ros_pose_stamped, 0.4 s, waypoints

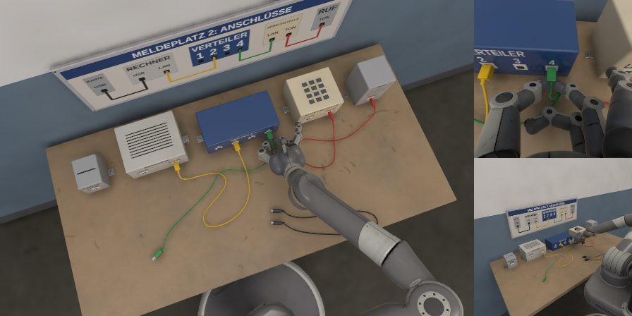R 560 -380 866, 73 -19 -65, -26 -97 0, 5, tips 0 -18 175, 30 97 175, 0 10 177, -30 -25 119. Base. Camera 346 -73 2025, 20 -14 -97, -56 -83 1
pose: {position: {x: 0.5597, y: -0.3798, z: 0.8661}, orientation: {x: 0.900, y: -0.119, z: 0.415, w: 0.053}}
gripper: {position: 0.0055}
thumb: {thumb_x: 0.0000, thumb_y: -0.0184, thumb_z: 0.1747}
index: {index_x: 0.0303, index_y: 0.0972, index_z: 0.1754}
middle: {middle_x: 0.0000, middle_y: 0.0104, middle_z: 0.1768}
ring: {ring_x: -0.0303, ring_y: -0.0251, ring_z: 0.1195}
base: {forward: 0.0000, left: 0.0000, turn_left: 0.000}

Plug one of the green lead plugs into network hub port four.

pose: {position: {x: 0.5593, y: -0.3794, z: 0.8658}, orientation: {x: 0.899, y: -0.119, z: 0.417, w: 0.055}}
gripper: {position: 0.0034}
thumb: {thumb_x: 0.0000, thumb_y: -0.0192, thumb_z: 0.1748}
index: {index_x: 0.0303, index_y: 0.0974, index_z: 0.1752}
middle: {middle_x: 0.0000, middle_y: 0.0069, middle_z: 0.1770}
ring: {ring_x: -0.0303, ring_y: -0.0248, ring_z: 0.1200}
base: {forward: 0.0001, left: 0.0000, turn_left: -0.001}
